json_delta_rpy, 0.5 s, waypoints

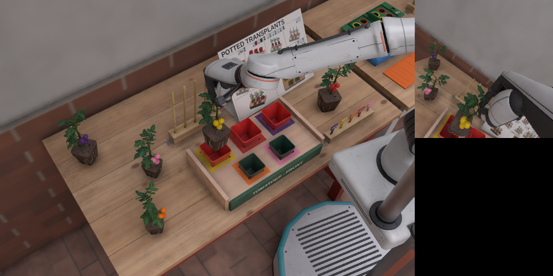R 414 487 1129, 8 2 -100, 97 23 8, 0, tips 21 55 176, 23 78 178, 9 64 90, -15 61 80, -31 59 73. Base. Camera -356 825 2119, 54 -21 -82, -37 -93 0

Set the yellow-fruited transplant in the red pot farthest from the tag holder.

{"arm": {"position": {"x": -3.9, "y": 1.1, "z": -7.5}, "rotation": {"roll": 0.0, "pitch": 0.2, "yaw": 0.1}, "thumb": {"thumb_x": 1.0, "thumb_y": 9.6, "thumb_z": -2.9}, "index": {"index_x": 1.0, "index_y": -8.9, "index_z": -2.9}, "middle": {"middle_x": -0.1, "middle_y": -0.1, "middle_z": -0.3}, "ring": {"ring_x": 0.5, "ring_y": -0.1, "ring_z": -0.5}, "little": {"little_x": 0.6, "little_y": 0.0, "little_z": 0.0}}, "base": {"forward": -0.1, "left": 0.3, "turn_left": 0.0}}
